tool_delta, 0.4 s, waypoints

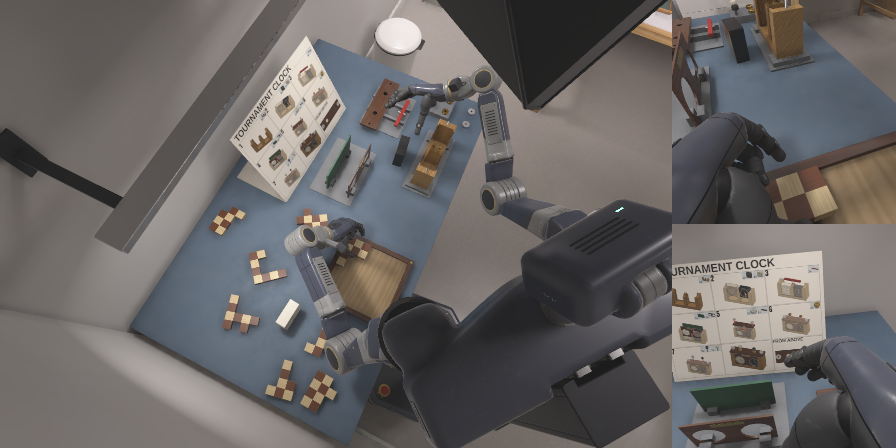R 215 954 674, -48 76 -43, -66 0 75, 96, tips 15 -12 123, 21 106 124, 4 106 125, -13 107 122, -28 104 102. L 92 1162 364, 47 85 -24, -44 0 -90, 40, tips 15 -9 125, 15 -85 125, 6 -44 72, -10 -40 62, -21 -39 57. Base. Camera 1208, 2 94 34, 100 -2 0

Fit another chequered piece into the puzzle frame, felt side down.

R500500500500500500500t500500500 L506500491500500500498t500499500i500501500m500501503r500500504l500500503 B500500500
